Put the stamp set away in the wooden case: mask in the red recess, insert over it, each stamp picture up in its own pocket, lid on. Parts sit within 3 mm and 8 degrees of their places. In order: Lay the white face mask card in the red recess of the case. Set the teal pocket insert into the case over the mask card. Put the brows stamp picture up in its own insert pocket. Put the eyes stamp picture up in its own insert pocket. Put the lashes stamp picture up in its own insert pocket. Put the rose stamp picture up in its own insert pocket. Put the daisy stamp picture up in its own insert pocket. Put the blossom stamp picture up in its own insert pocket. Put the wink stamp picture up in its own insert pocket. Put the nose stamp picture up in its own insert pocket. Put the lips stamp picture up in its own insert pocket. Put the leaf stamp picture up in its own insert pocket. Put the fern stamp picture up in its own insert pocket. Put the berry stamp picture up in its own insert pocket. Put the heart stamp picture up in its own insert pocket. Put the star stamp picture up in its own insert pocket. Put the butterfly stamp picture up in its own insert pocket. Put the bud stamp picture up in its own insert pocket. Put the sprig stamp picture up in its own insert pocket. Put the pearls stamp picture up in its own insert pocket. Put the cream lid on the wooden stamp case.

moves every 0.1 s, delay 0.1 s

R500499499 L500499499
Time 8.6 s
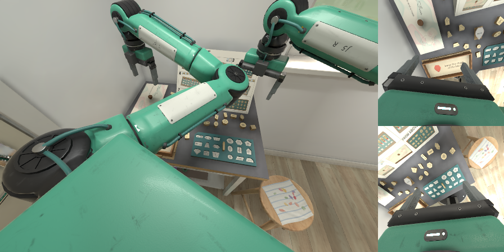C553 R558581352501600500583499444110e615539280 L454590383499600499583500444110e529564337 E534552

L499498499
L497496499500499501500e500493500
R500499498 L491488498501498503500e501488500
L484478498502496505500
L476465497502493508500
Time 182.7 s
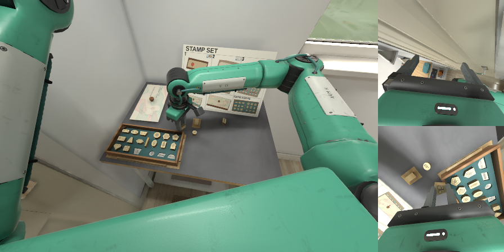C553 R487621340500600500453500412025e579562350 L417447262434552446500572569110e448508310 E488552

R441500469500486501500
R441499468500486500500
R441499468500487500500
R446499471500488501500
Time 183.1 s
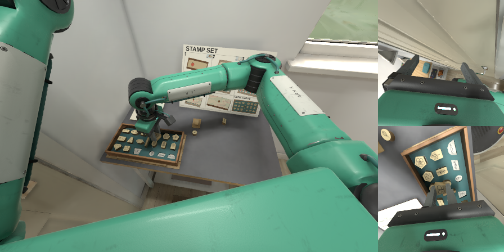C553 R458621326501600500474500403025e551563351 L417447262434552446500572569110e449508310 E488552

R455499476500489501500
R471500484500493501500
R485503491500496501500
R495507497
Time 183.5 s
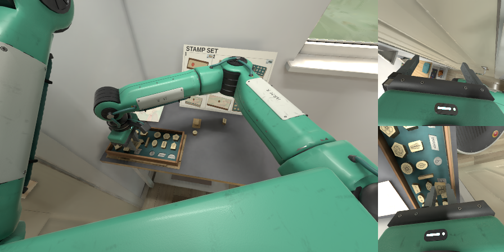C553 R448622320500600500483500401025e536564348 L417447262434552446500572569110e449508310 E488552

R499509499
R501508499
R501505499
hold
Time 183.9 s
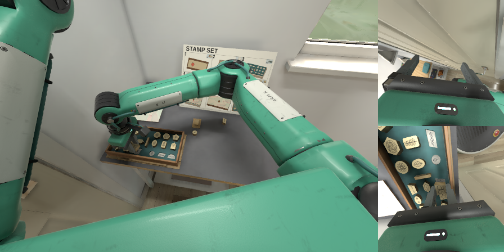C553 R447625320500600500484500401025e535566348 L417447262434552445500573569110e449508310 E488552

hold
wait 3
R502499500
hold
hold
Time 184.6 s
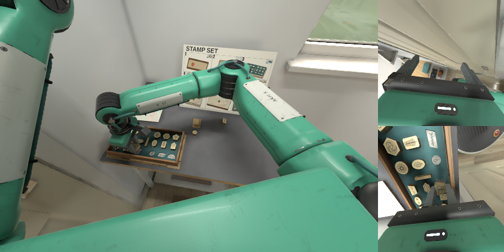C553 R447625320500600500484500401025e536566348 L417447262434552446500572569110e449508310 E488552

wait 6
R500501498501500499500
R500503498
R500506498501499499500
R501508499
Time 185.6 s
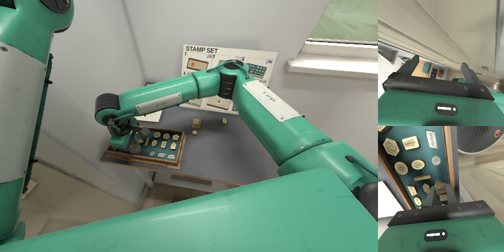C553 R447626320501600501484501401025e535567348 L417447262434552446500572569110e449508310 E488552

R501509499
R500508500
R500506500
R501504499
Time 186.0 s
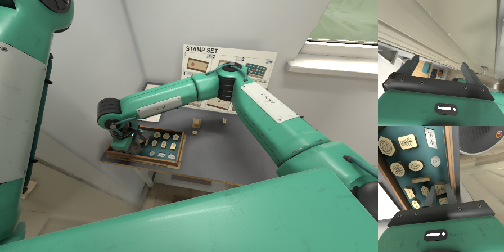C553 R447630320501600501485501401025e535568347 L417447262434552446500572569110e449508310 E488552

hold
hold
R500499499
hold
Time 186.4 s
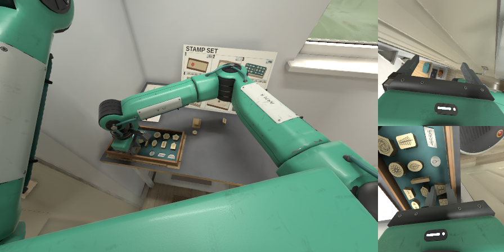C553 R447631320501600501485501401025e535569347 L417447262434552446500572569110e449508310 E488552

hold
hold
R501499500500500500510
R501499500500500500505
hold
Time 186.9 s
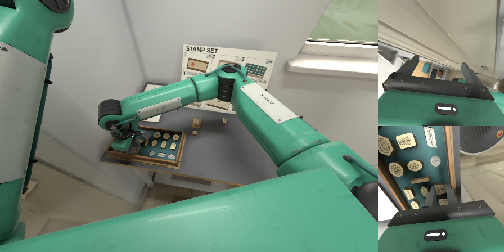C553 R447631320501600501485501401034e535569347 L417447262434552446500573569110e449508310 E488552

hold
hold
R500495499
R501488499
R501483499
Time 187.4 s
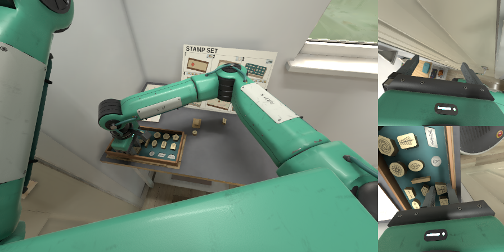C553 R447629320501600501485501401030e535567348 L417447262434552445500573569110e449508310 E488552

R501482499
R503487500500501500500
R507494502
R519498507500501500500
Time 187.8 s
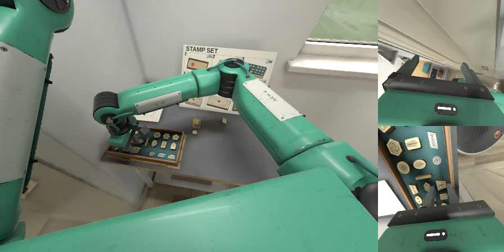C553 R448623320501600501484501401030e536565348 L417447262434552446500572569110e449508310 E488552

R534499513500503500500
R548500519500504500500
R557500521500505500500
R560499523500505500500
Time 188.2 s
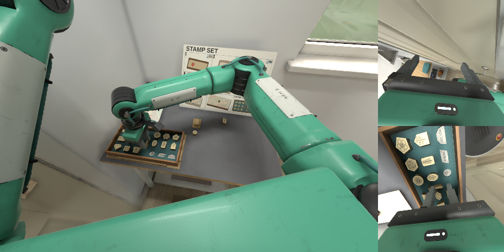C553 R464623327501600501480501402030e556564351 L417447262434552445500573569110e449508310 E488552

R559499523499505500500
R559499523499505500500
R559500522500505500500
R555501521500504500500
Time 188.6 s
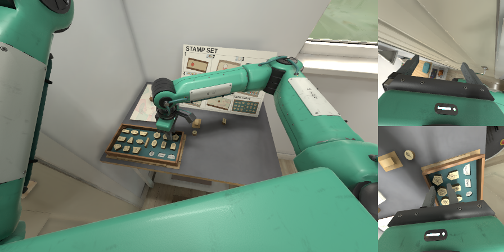C553 R489623337500600500472500404030e585564349 L417447262434552445500573569110e448508310 E488552

R549503519500504500500
R534507513500503499500e534500488
R519511507500502499500
R506511502
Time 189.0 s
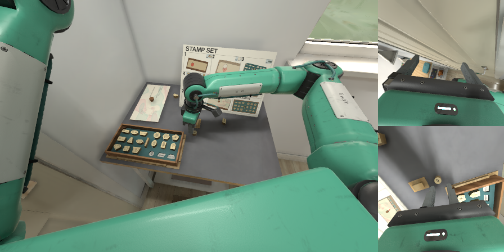C553 R507626344500600500467500406030e600565343 L417447262434552445500573569110e448508310 E488552

R501508500
hold
R500500499
hold
